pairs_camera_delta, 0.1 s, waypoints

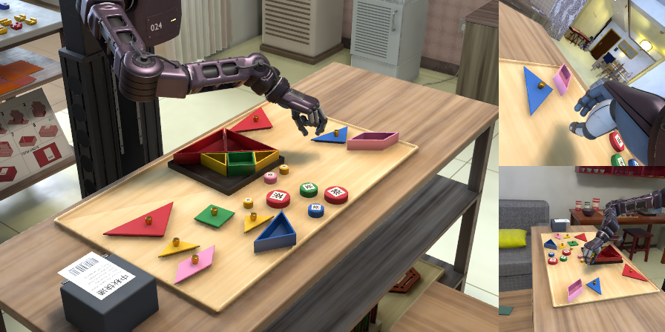R 146 -84 1657, 24 86 44, 95 -11 -31, 17, tips 12 24 105, 20 54 105, 5 54 105, -9 34 55, -19 34 49. Base. Camera 838, -1 -86 -51

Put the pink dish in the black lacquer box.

position x=+72 y=-13 z=+21 rotation rx=-0.2 ry=+18.4 rz=+9.3 grip=+1 thumb thumb_x=+0 thumb_y=+0 thumb_z=-1 index index_x=-1 index_y=+1 index_z=+0 middle middle_x=-1 middle_y=+0 middle_z=+0 ring ring_x=+0 ring_y=+0 ring_z=+1 little little_x=+0 little_y=+0 little_z=-1 | base forward=+0 left=+0 turn_left=+0.0
